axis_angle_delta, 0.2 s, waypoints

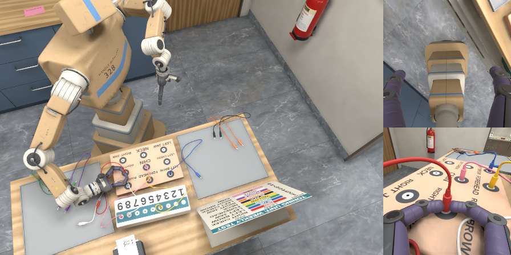R 276 -430 35, 61 76 -22, 79 -61 6, 5, tips 0 -12 130, 0 9 130. L 347 -18 187, 0 0 -100, 0 -100 0, 126, tips 0 75 146, 0 -74 147. Base. Camera 655 -784 1310, -10 47 -88, 96 26 3

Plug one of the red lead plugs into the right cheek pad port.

right position: 0.0 -0.1 0.1; rotation: -0.47 -0.11 -0.87 0.1; gripper: 0.0; thumb: 0.0 1.5 -1.0; index: 0.0 -2.2 -1.5
left position: 0.1 -0.1 0.0
base: 0.0 0.0 -0.1
